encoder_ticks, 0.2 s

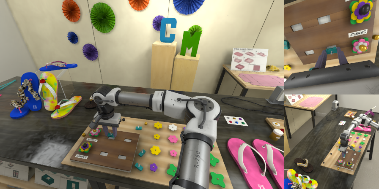R joints 12 103 -91 105 -78 86 -96, 609 322 59, 0 -1 -100, -15 99 -1, 33. Torso joints 641. Base. Camera 254 30 555, 80 29 -53, 34 -94 0
2182,3220,1012,3243,1163,3027,953,33,641,0,0,2048

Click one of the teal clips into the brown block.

2185,3211,1015,3236,1172,3027,943,0,641,0,0,2048
